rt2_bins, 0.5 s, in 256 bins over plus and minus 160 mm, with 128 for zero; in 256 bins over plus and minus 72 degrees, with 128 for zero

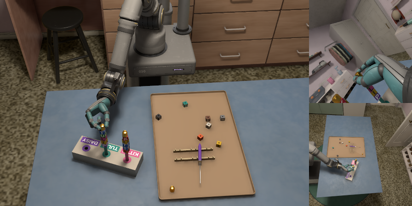R 626 -186 1018, 94 34 -4, 34 -94 1, 3, tips 13 28 104, 13 50 105, 5 37 60. Base. Camera 1356 -87 1852, -70 6 -71, 8 100 0

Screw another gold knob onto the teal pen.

0 128 130 128 128 128 57 255 128 128 128 128 128 128 128 128 125 128 128 128
